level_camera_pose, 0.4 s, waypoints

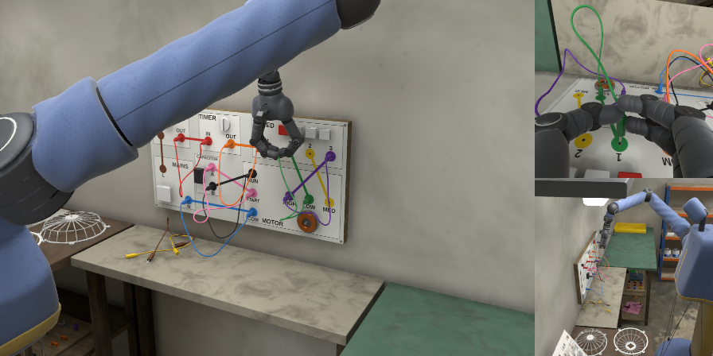R 25 361 1368, 10 98 19, -90 1 43, 0, tips 0 -13 158, 15 1 159, -15 12 161. Base. Camera 1526, 0 29 96, 100 1 0
R506590592510598519410501543000t500500500i500500500m500500500 B500500500

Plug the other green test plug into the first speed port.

R507591594511598519411501545000t500511493i500492495m500488494
